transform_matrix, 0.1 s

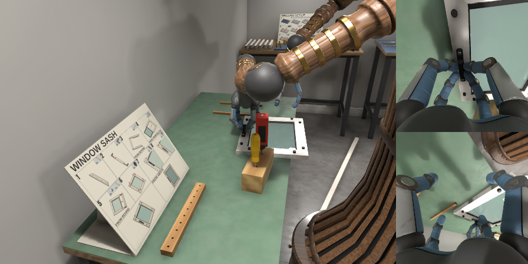R 407 -311 79, 23 20 -95, 6 97 22, 149, tips 0 -84 179, 85 0 179, 0 84 179, -84 0 179. L 549 -65 45, 0 0 -100, -78 -63 0, 18, tips 0 18 176, 20 -5 174, 2 -20 174, -16 4 173. Base. Camera 442 1147 653, 23 -86 -46, -97 -23 -6
right matrix: -0.970 0.063 0.234 0.407 0.112 0.973 0.201 -0.311 -0.214 0.221 -0.951 0.079; gripper: 0.149; thumb: 0.000 -0.084 0.179; index: 0.085 0.000 0.179; middle: 0.000 0.084 0.179; ring: -0.084 0.000 0.179
left matrix: 0.631 -0.776 -0.004 0.549 -0.776 -0.631 0.004 -0.065 -0.006 0.001 -1.000 0.045; gripper: 0.018; thumb: 0.000 0.018 0.176; index: 0.020 -0.005 0.174; middle: 0.002 -0.020 0.174; ring: -0.016 0.004 0.173
base: 0.000 0.000 0.000

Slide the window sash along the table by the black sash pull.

right matrix: -0.970 0.063 0.233 0.408 0.112 0.973 0.201 -0.312 -0.214 0.221 -0.951 0.079; middle: 0.000 0.085 0.179
left matrix: 0.630 -0.776 -0.005 0.549 -0.776 -0.630 0.004 -0.065 -0.006 0.001 -1.000 0.045; gripper: 0.048; thumb: 0.000 0.034 0.177; index: 0.038 -0.001 0.177; middle: 0.000 -0.036 0.177; ring: -0.033 0.001 0.177
